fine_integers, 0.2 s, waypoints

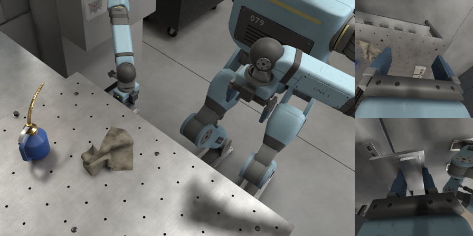R 494 -365 724, 0 0 -100, -100 -1 0, 38. L 557 140 1157, 0 0 -100, 0 100 0, 94. Camera 1237 358 1864, -55 -35 -76, -63 77 10
49422,-36457,72388,-22296,22115,10,3780,55687,13970,115670,26,-31411,-4,9400

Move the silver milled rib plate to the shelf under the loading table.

49421,-36459,70312,-22284,22099,-28,2735,55679,13966,113454,25,-31412,-3,9400
